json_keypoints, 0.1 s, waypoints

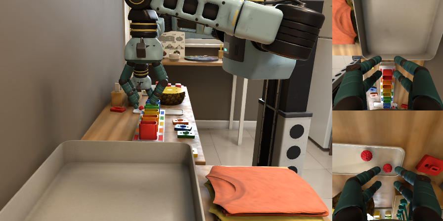R 432 -184 27, -4 -24 -97, 99 -17 0, 29, tips 19 -22 131, 19 23 131, -19 21 131, -19 -22 131. L 467 362 200, 0 0 -100, 99 -16 0, 25, tips 19 21 131, 19 -21 131, -19 -20 131, -19 21 131. Base. Camera 523 1014 367, -15 -94 -29, -99 16 1
{"right": {"points": [436.1, -155.6, 143.8, 407.6, -180.4, 27.3, 455.6, -188.6, 27.5], "thumb": [18.6, -22.2, 131.1], "index": [18.6, 22.6, 131.0], "middle": [-18.6, 21.4, 130.6], "ring": [-18.6, -22.2, 131.2]}, "left": {"points": [467.0, 362.3, 319.9, 489.3, 358.4, 199.9, 444.7, 365.8, 199.9], "thumb": [18.6, 20.9, 130.8], "index": [18.6, -20.5, 131.1], "middle": [-18.6, -20.4, 130.6], "ring": [-18.6, 20.8, 131.1]}, "base": [0.0, 0.0, 0.000]}

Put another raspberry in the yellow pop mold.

{"right": {"points": [436.4, -155.4, 142.4, 411.2, -180.7, 26.0, 452.5, -187.7, 26.1], "thumb": [18.6, -17.2, 131.1], "index": [18.6, 17.6, 131.0], "middle": [-18.6, 17.4, 131.6], "ring": [-18.6, -17.2, 131.2]}, "left": {"points": [467.6, 362.4, 319.7, 489.9, 358.6, 199.7, 445.2, 366.1, 199.7], "thumb": [18.6, 20.3, 130.8], "index": [18.6, -20.1, 131.0], "middle": [-18.6, -20.1, 130.7], "ring": [-18.6, 20.1, 130.5]}, "base": [-0.2, -0.3, 0.000]}
